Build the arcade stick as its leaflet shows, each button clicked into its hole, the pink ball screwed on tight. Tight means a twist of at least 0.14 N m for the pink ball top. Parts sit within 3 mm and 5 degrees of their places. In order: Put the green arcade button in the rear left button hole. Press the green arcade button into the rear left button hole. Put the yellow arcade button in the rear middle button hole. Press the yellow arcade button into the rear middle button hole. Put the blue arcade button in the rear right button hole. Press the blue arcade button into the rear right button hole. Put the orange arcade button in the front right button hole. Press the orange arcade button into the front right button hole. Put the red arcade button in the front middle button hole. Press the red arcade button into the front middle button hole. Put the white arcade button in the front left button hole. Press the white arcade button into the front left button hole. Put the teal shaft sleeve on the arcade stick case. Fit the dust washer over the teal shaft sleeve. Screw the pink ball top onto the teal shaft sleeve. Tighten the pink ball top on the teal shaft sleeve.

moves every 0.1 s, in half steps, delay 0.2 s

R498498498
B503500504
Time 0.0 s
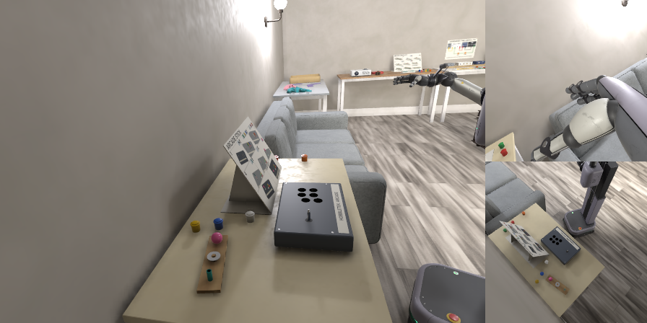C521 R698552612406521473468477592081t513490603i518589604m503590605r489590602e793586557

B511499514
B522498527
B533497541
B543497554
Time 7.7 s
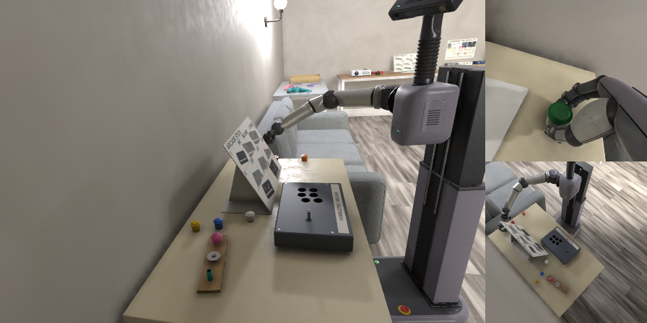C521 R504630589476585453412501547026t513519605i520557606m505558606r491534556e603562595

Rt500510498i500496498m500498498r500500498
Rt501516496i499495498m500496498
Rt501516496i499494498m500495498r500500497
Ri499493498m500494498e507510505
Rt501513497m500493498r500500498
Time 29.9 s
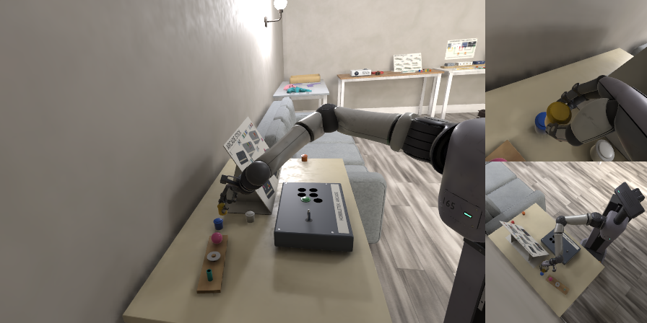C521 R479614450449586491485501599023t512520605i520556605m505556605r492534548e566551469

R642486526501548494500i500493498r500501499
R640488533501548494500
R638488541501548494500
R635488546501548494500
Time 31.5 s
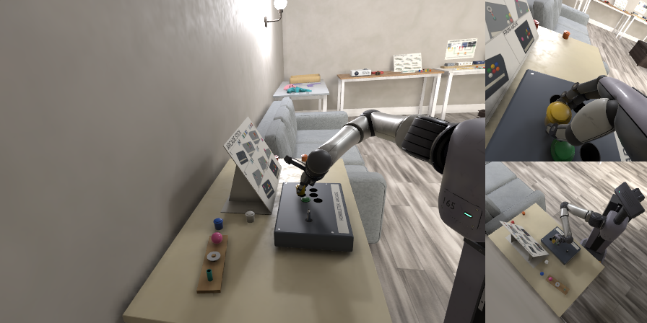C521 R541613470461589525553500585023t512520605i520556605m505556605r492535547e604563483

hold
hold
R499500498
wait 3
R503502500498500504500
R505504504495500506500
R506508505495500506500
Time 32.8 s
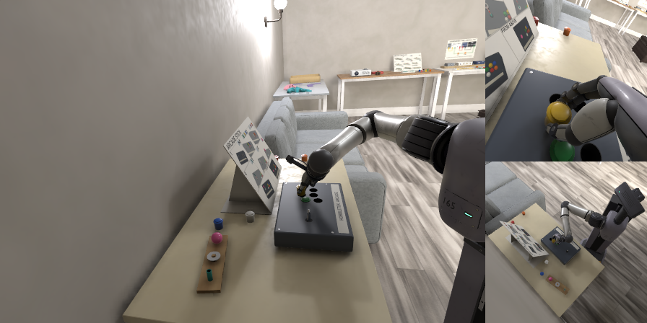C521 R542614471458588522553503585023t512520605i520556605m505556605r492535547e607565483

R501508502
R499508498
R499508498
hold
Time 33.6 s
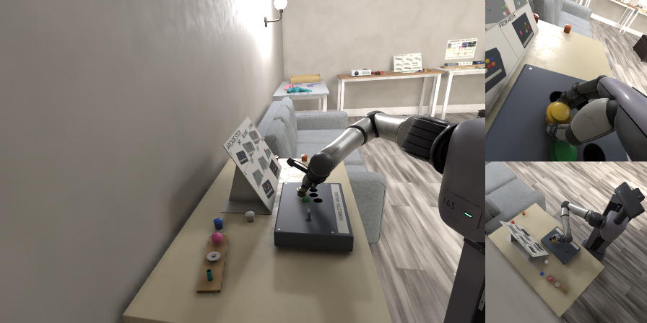C521 R543617471458588522553503585023t512520605i520556605m505556605r492535547e607565483

Rt500504499i500498499m500498499r500501500
Rt500499500i500501500m500501500r500499500
Rt500498500i500502500m500502500r500499500
Rt500497500i500503500m500503500
Rt500496500i500504500m500504500
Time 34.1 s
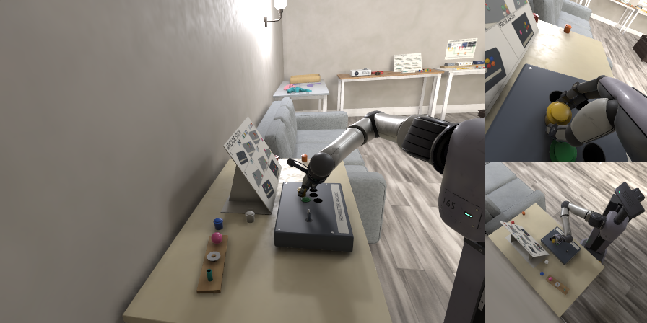C521 R543617471458588522553503585027t512518605i521558605m506558605r492535547e607565483

Rt500495500i500506500m500507500r500499504
Rt501497500m500507500r500498505
Rt501499500m499506500r500498505
Rr500500505
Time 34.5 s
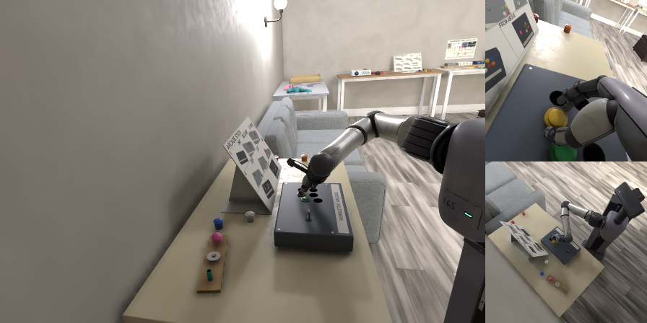C521 R543617471458588522553503585037t512514605i521564605m506564605r492534550e607565483

R499496498i499500500
R498486497
R495472494500498503500r500500501
R488470484499496506500m501498500r500500501
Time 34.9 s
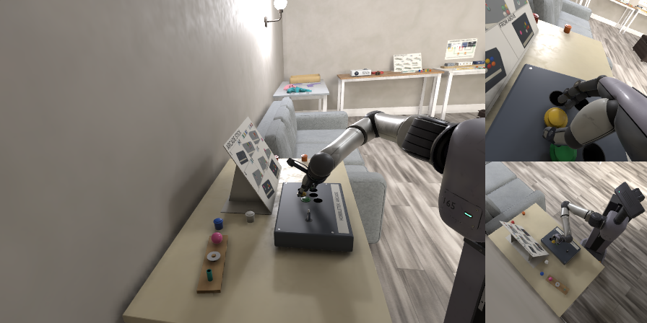C521 R542616471458588522553503585039t513514605i520564605m505567605r492534555e607565483

R479476476499494506500
R475492474499494506500m500498500
R476506475501496504500
R484514482m500499500
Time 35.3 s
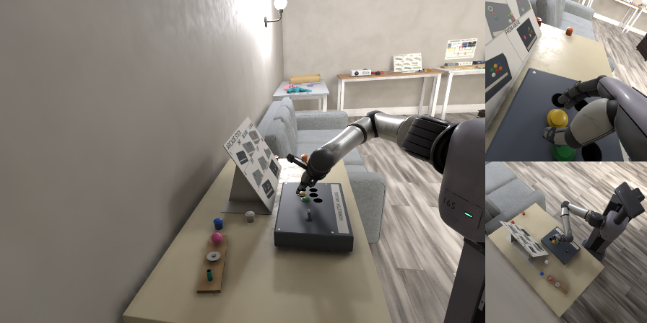C521 R540613468456587521551505586038t513514605i520564605m505565605r492534555e605564483

R492518489
R498520494
R499520496
Rm499500501
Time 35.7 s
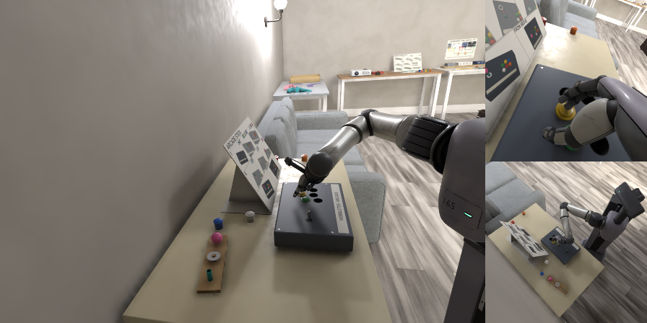C521 R538615467454586521550505586038t513514605i520564605m506564604r492534555e602563483

R499516498497500500500
Rm498499502
Rm498499503
hold
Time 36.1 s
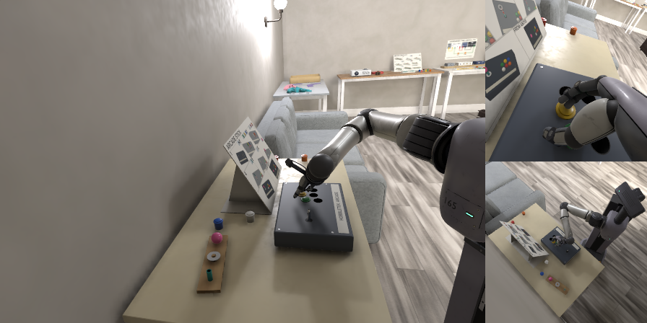C521 R538615466454586522550505586038t513514605i520564605m507565603r492534555e601562483

hold
R491490494497496500500t500497500i500503500m497504503
R483468488497494500500m497505503
R460462473498486501500m496505503
R435466456501480502500m499502501
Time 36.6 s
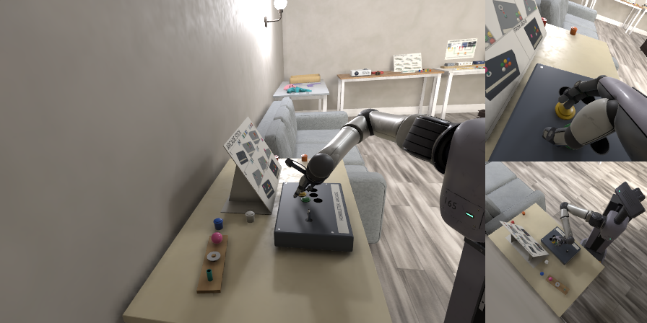C521 R538614466454586521549505587042t513512605i520566605m505567606r492534555e601563483

R412480439501472502500m501499499
R394494429503466500500m502499498
R383504431503462500500m501499498e392458466
R376508438503458500500e403468461
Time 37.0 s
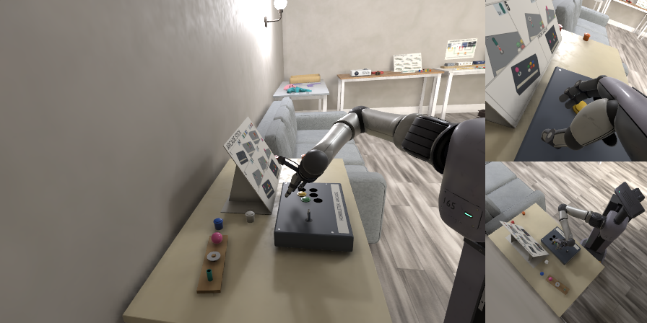C521 R526610458451586515538505593044t513511605i520567605m505568606r492534555e589557481

R370508450504456502500
R365508464504456502500
R360506480504456502500
R361508495504458502500
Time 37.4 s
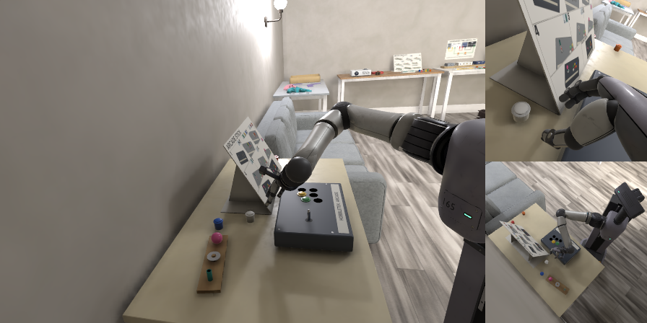C521 R506612450449586506516503599044t513511605i520567605m505568605r492534555e574552474

R364512505504460502500
R373516508504464502500
R398524507504472502500
R428532504503480500500e468514474
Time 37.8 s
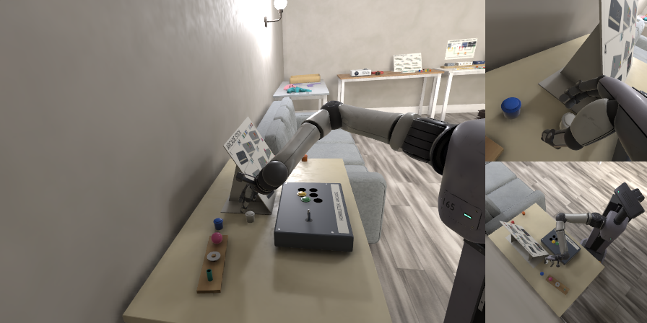C521 R485614449448586497495501600044t513511605i520567605m505568605r492534555e565550468

R460526503501488502500
hold
hold
hold
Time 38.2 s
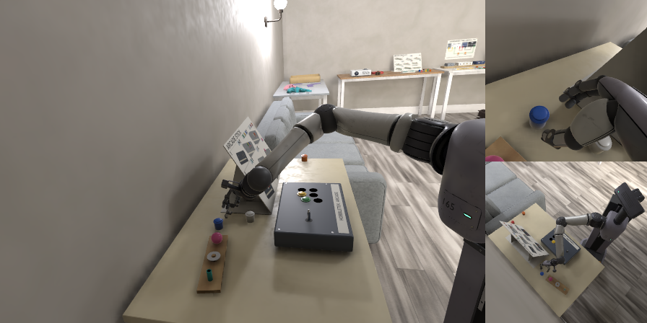C521 R475618450449586493487500599044t513511605i520567605m505568605r492534555e561552465

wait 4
R503498500
hold
hold
hold
R491514502
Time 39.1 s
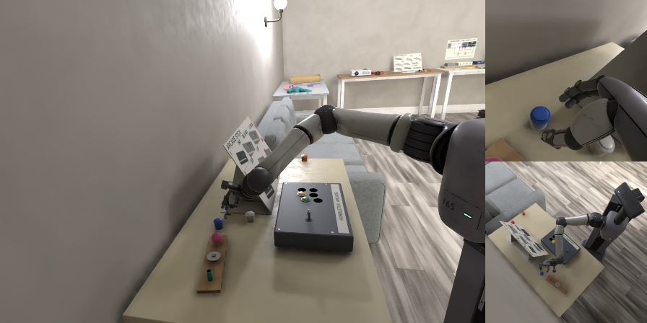C521 R475618450448585493486500599044t513511605i520567605m505568605r492534555e561552465

R480530507
R470546507
R467552502t500504500i500496500m500496500
R470548500t500505500i500495500m500495500
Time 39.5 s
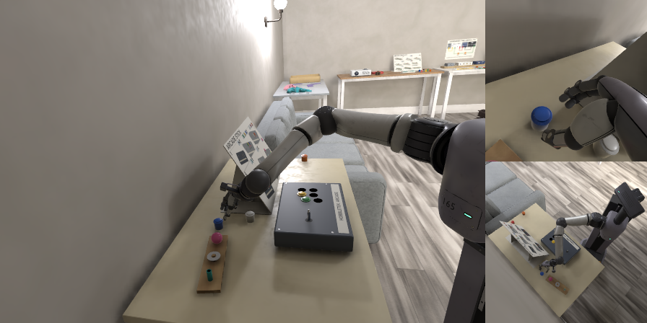C521 R473622451448585493486500599044t513511605i520567605m505568605r492534555e559553463

R475540496t500505500i500495500
R485526496t500505500i500495500m500495500
Rt500504500i500495500m500495500
R499504498t500504500i500495500
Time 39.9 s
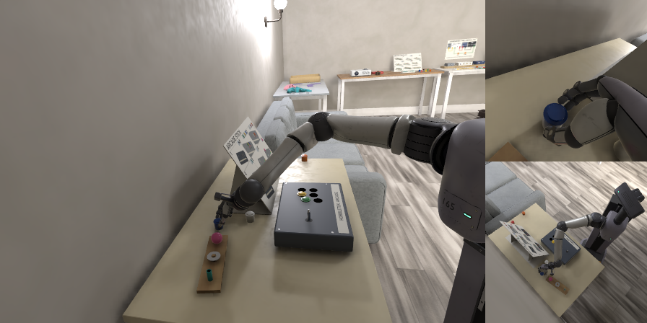C521 R468629451448585493486500599033t513516605i520561605m505562605r492534555e555556458

Rt500504500i500495500m500495500
Rt499500500i500497500m500496500
Ri500501500m500495500
Rt500505499i500498499m500500499
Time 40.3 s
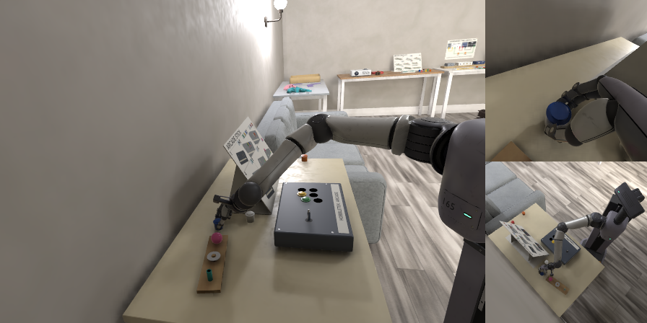C521 R468630451448585493486500599026t513518605i520557606m505557605r492534555e554557458

Rt501512498i500495499m500498499r500500499
Rt501517496i499493498m500496498r500500497
Ri499492498m500494498
Rm500493498
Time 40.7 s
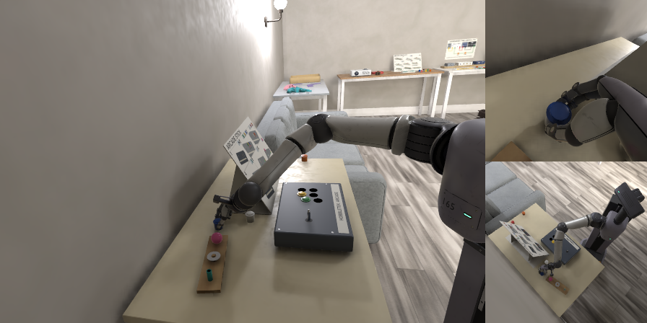C521 R468630451448585493486500599024t513520605i520557605m505557605r492534554e554557458

Rr500500498
Ri499492498r500500498e477448462
Rr500500498e464416439
Re458410424
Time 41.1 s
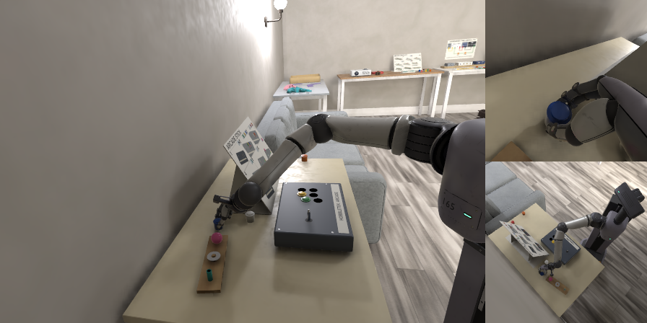C521 R468630451449585493486500599023t513521604i520557605m505556605r492534551e554556457

R501496504r500500498e466424425
Re470444427
Re473454425
Rr500501498e474460419
